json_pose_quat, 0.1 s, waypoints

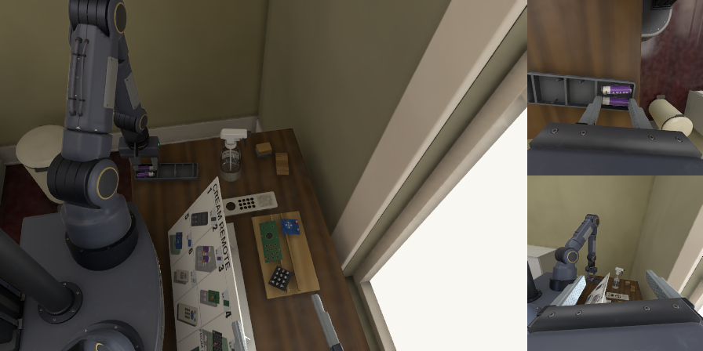R 377 -191 487, -5 99 -10, 97 7 22, 110. L 148 443 32, 0 0 -100, -99 14 0, 49. Base. Camera 284 -318 1069, 18 53 -83, 97 -22 7
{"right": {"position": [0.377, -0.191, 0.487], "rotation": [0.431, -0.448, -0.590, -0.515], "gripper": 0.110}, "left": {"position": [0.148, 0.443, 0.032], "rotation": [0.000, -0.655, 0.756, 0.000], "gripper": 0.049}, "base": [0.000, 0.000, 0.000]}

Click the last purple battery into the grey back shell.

{"right": {"position": [0.378, -0.191, 0.487], "rotation": [0.431, -0.447, -0.590, -0.515]}, "left": {"position": [0.148, 0.443, 0.028], "rotation": [-0.002, -0.652, 0.759, -0.001], "gripper": 0.038}}
